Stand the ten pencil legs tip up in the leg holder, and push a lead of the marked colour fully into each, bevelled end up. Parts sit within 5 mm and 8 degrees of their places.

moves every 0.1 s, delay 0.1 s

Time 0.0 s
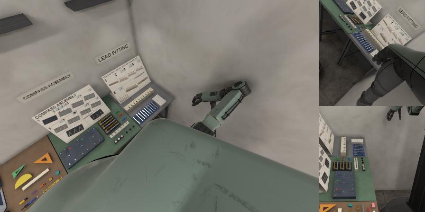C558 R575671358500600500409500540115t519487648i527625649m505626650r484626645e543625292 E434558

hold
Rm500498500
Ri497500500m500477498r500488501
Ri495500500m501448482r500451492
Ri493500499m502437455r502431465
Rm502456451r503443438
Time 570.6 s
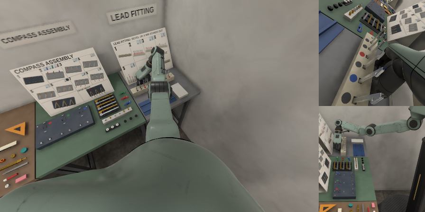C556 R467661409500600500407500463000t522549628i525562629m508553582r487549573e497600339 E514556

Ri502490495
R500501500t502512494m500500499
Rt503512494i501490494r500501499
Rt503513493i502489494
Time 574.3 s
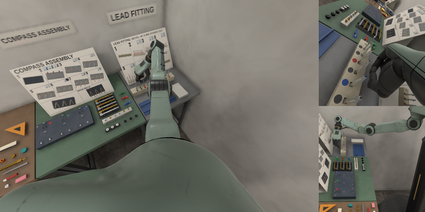C556 R467650410500600500407500463000t521550628i526562630m508554576r486552567e497597340 E514556

R500493501
R500496501
hold
hold
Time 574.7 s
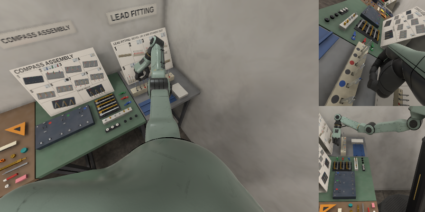C556 R467647410500600500407500463000t521550628i526562630m508554576r486552567e497596341 E514556

hold
R501506499499500502500t505519487i504482487m500499501r500499501
R502512498498500503500t503509494i501492494m500499506r500498505
R502516498498500504500t502496499i499504499m500499507r501497509
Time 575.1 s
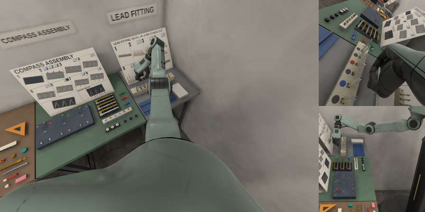C556 R467649410498600499407498463000t521550628i525562630m508554576r486551568e497596341 E514556

R502517498498500504500t502491501i499509501m499499511r500500508
R502516498r500499507
R501513499t500495501m500500506
R500513499m500500502
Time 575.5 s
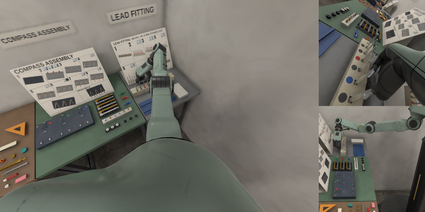C556 R467656409494600496407493463000t522542629i524570630m508552588r486549578e499594341 E514556

R501512499
R501509500
R500507501
R500505501
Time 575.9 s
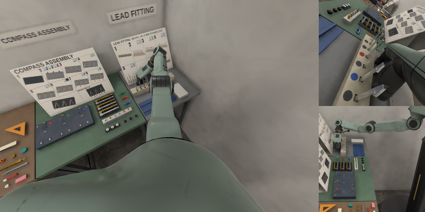C556 R467661408494600496407493463001t522541628i524571631m508552590r486549579e499593341 E514556

R500505500
hold
hold
Rt500501501i500499500
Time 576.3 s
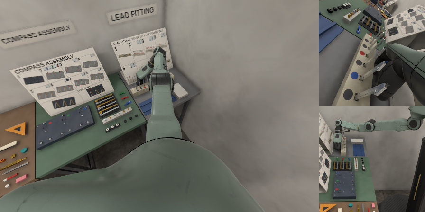C556 R468661409495600497407494463001t523542628i524571630m508552590r486549579e499591343 E514556

Rt500504501i500496501
hold
Ri500496501
Rt500503501i501496501
R500505499i501496501
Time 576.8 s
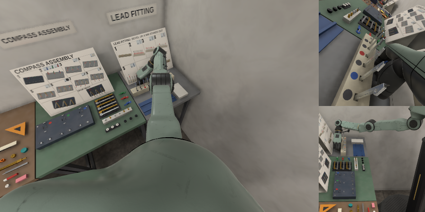C556 R467661409494600497407494463000t523546628i525568630m508552589r486549579e499591343 E514556

Rt499503500i500496500
Rt500499500i499500500
Rt501507496i501492496m500500498r500500499
Rt502516491i503485491m500500496r500500496
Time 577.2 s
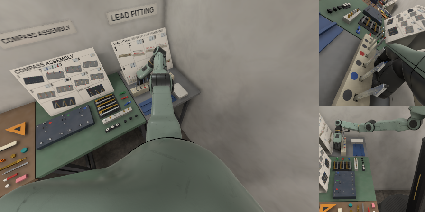C556 R467661409495600497407494463000t522548628i525564630m508552589r486549579e499591343 E514556

Rt504521487i505481487
Ri504482488m500500496r500500496
Rt504521487m500500496r500500497
Rm500500496r500500497
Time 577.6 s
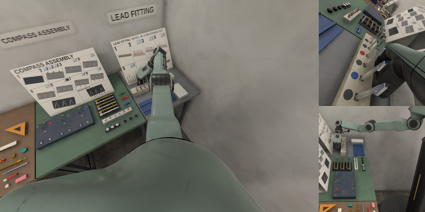C556 R467661409495600497407494463000t522549627i526562629m508552585r486549575e499591343 E514556

Rm500500496r500501497
R500503500m500500496r500501497
R500502500m500500496r500501497
Rm500501497r500501497
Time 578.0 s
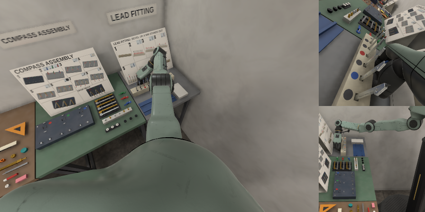C556 R467661409495600497407494463000t522549627i526562629m508552580r486550571e499591343 E514556

R499501499i504481487m500501498r500501498
Rm500501498r500502498
Rm500501499r500501499
R500500500
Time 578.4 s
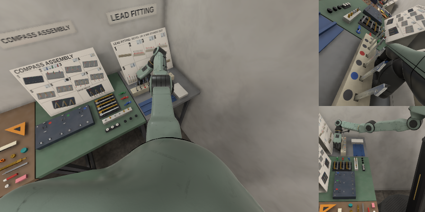C556 R467661409495600497407494463000t522549628i526562629m508554576r486551568e499593342 E514556

R500499500
R500498500t504521486i504481487
R500498499
R500496499
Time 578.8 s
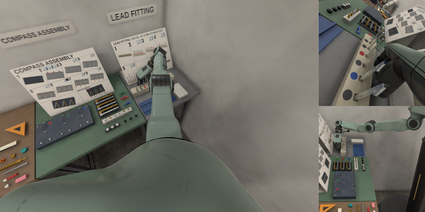C556 R467661409494600497407494463000t522549628i526562629m508554576r486552567e499592342 E514556

R500495500
R500494500
hold
hold
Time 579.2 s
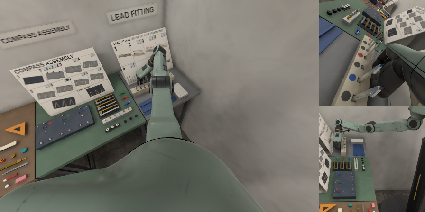C556 R467658409494600497407494463000t522549628i526562629m508554576r486552567e499594341 E514556

R500500500
hold
R500499500
R500496500
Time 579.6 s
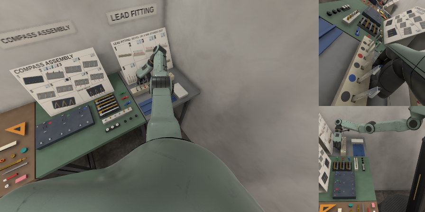C556 R467658408494600497407494463000t522549628i526562629m508554576r486552567e499594341 E514556

R499491501
R499487501
R499485502
R499485502
